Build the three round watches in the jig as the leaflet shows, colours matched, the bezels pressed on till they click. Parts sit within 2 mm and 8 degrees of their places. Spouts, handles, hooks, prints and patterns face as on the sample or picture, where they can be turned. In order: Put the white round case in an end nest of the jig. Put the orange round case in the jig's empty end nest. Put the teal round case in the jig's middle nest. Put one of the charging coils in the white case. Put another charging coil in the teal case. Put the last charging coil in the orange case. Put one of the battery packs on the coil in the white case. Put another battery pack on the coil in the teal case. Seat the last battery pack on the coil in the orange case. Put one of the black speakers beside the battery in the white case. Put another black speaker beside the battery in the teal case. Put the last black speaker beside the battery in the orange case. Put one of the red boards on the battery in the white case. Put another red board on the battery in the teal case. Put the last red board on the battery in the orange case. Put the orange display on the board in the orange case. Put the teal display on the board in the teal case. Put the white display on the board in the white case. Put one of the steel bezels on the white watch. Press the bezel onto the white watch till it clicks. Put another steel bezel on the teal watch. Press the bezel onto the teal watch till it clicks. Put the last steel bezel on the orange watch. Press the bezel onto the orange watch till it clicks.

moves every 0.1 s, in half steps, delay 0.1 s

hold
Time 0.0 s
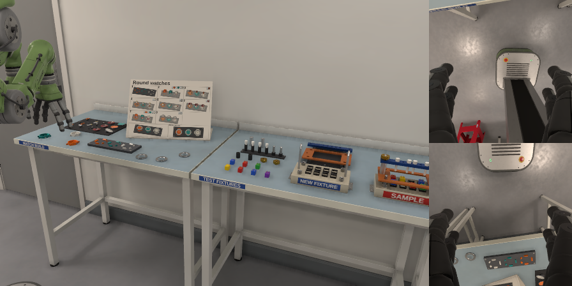C521 R350604561500600500414500552126t518426647i518574647m482574647r482426647e351569489 L303604598500600500585500448126t518574647i518426647m482426647r482574647e263567537

R499500499 L499500499
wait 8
B504499502
B514496507
B527492515
B539488521
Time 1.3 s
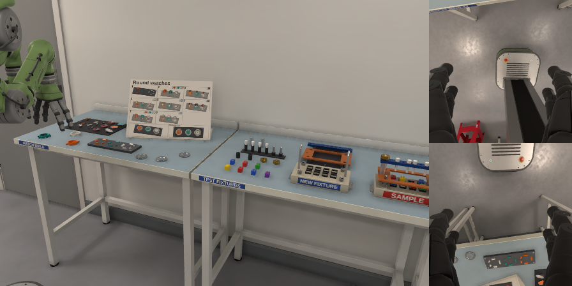C521 R351603563500600500414500550126t518426647i518574647m482574647r482426647e356569494 L303603599501600501586500449126t518574647i518426647m482426647r482574647e266567540

B548486525
B554484528
B554485529
B550486527
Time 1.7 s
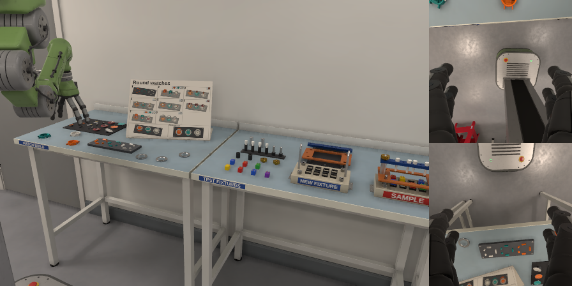C521 R363604583500600500410500544126t518426647i518574647m482574647r482426647e372569514 L312604615500600500590500456126t518574647i518426647m482426647r482574647e279567553

B541488522
B530491516
B516495509
hold
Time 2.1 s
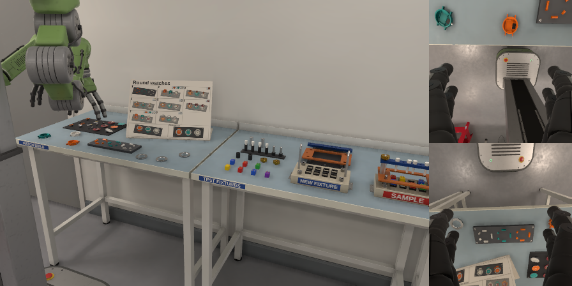C521 R370604597500600499408500539126t518426647i518574647m482574647r482426647e381569525 L318604627500600500592500461126t518574647i518426647m482426647r482574647e286567560

R495496493
hold
hold
hold
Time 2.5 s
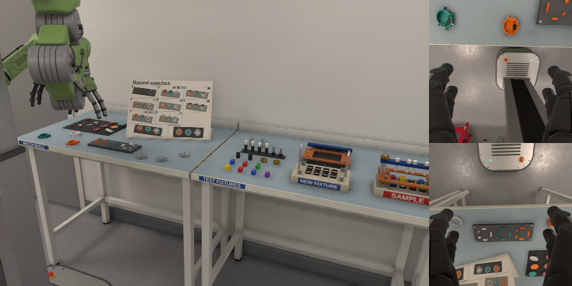C521 R369603597500600500408500538126t518426647i518574647m482574647r482426647e382569527 L317603626500600500592500461126t518574647i518426647m482426647r482574647e287567561

hold
hold
hold
L498498496
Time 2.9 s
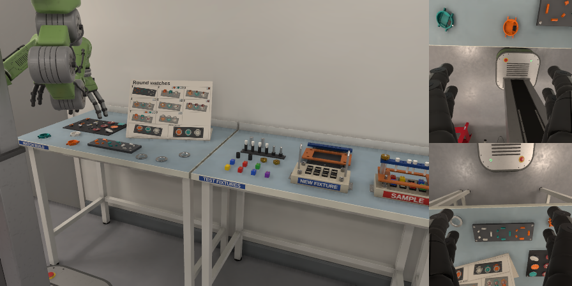C521 R370604598500600500408500538126t518426647i518574647m482574647r482426647e382569527 L318604627500600500592500461126t518574647i518426647m482426647r482574647e287567561

hold
R503500500 L499500499500498500500t500497500i500503500m500503500r500497500
R524504509500508500500 L502506507500484500500t500492500i500509500m500509500r500491500
R550508519500516500500 L502512515500468500500t500488500i500512500m500512500r500488500
